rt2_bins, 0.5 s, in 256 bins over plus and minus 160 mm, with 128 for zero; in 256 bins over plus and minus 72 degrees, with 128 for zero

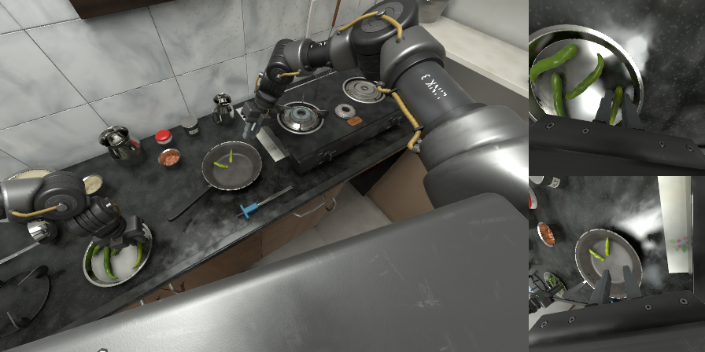R 629 -121 128, -4 43 -90, 14 -89 -43, 23. L 400 313 17, 0 0 -100, 5 -100 0, 17. Base. Head -17 58. Camera 116 -20 681, 51 -15 -85, -29 -96 0

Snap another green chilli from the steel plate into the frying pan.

0 128 128 128 128 128 128 202 128 127 128 128 128 128 229 128 128 128 128 128
